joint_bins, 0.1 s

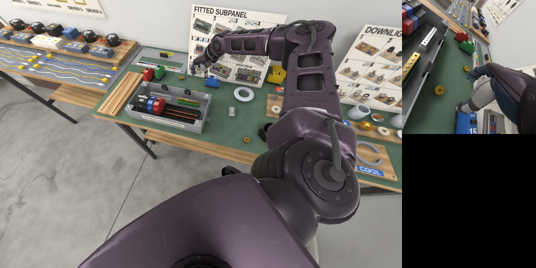R joints 97 56 -117 77 103 -33 -6, 594 -308 936, 0 0 -100, 93 37 0, 58, tips 13 4 105, 20 75 106, 6 74 106, -8 34 55, -18 33 50. Torso joints 678. Base. Camera 107 -35 1380, 41 -23 -88, -50 -87 0

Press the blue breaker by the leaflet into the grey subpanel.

128 128 128 128 128 128 128 183 128 128 128 128 128 128 128 128 128 128 128 128 128 128 128 128 128 128 128
